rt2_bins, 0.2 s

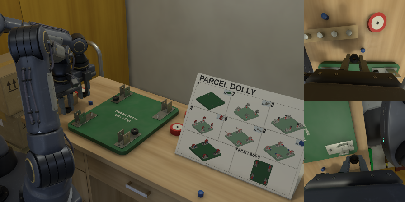R 348 52 840, 0 0 -100, -99 14 0, 25. L 491 109 823, 0 0 -100, 100 -10 0, 27. Base. Camera -411 -912 1550, 70 52 -50, 59 -81 -2

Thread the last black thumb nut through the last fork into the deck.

0 152 95 139 128 128 172 204 130 124 136 128 128 187 207 128 128 128
